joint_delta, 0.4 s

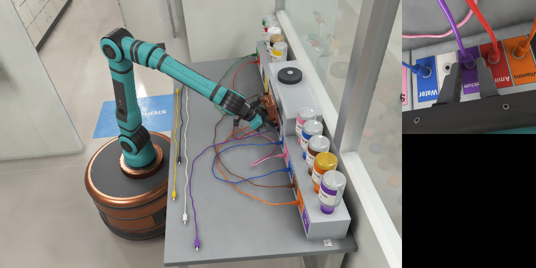R joints 23 5 106 43 34 -60, 799 -224 67, 72 10 -68, -14 99 0, 22. Camera 733 -1285 1031, -16 72 -68, 99 12 -11

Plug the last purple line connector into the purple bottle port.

R531413535414512626500
